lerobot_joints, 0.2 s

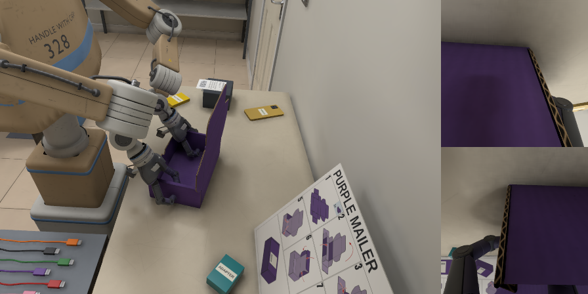R joints 71 -3 -126 97 -80 -55 127, 356 -138 24, 56 -12 -82, 21 98 0, 4, tips 0 -15 128, 0 6 129. L joints 58 6 -105 84 -53 -64 62, 403 83 3, 57 3 -82, 4 100 6, 5, tips 0 11 129, 0 -11 129. Torso joints 586. Base. Camera 450 -689 702, 2 75 -66, 100 2 6
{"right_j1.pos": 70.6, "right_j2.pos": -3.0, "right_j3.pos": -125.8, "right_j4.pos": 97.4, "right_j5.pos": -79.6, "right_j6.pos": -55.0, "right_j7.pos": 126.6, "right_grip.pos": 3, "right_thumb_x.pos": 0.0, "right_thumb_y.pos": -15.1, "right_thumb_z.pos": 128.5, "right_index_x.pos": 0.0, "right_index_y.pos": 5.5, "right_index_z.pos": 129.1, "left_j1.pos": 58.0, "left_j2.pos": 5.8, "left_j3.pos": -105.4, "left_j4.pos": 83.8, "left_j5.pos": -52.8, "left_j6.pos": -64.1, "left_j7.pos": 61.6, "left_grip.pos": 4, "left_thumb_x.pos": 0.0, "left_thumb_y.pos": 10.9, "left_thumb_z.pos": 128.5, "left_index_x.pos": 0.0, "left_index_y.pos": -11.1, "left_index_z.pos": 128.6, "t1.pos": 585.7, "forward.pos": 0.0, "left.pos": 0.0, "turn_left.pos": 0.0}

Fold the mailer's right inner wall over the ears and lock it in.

{"right_j1.pos": 71.8, "right_j2.pos": -3.5, "right_j3.pos": -126.8, "right_j4.pos": 98.5, "right_j5.pos": -80.2, "right_j6.pos": -54.0, "right_j7.pos": 128.4, "right_grip.pos": 0, "right_thumb_x.pos": 0.0, "right_thumb_y.pos": -3.3, "right_thumb_z.pos": 120.3, "right_index_x.pos": 0.0, "right_index_y.pos": -17.0, "right_index_z.pos": 112.5, "left_j1.pos": 57.8, "left_j2.pos": 5.7, "left_j3.pos": -106.2, "left_j4.pos": 83.0, "left_j5.pos": -52.1, "left_j6.pos": -64.0, "left_j7.pos": 61.3, "left_grip.pos": 0, "left_thumb_x.pos": 0.0, "left_thumb_y.pos": -5.0, "left_thumb_z.pos": 116.7, "left_index_x.pos": 0.0, "left_index_y.pos": 12.1, "left_index_z.pos": 114.0, "t1.pos": 585.2, "forward.pos": 0.0, "left.pos": 0.0, "turn_left.pos": 0.0}
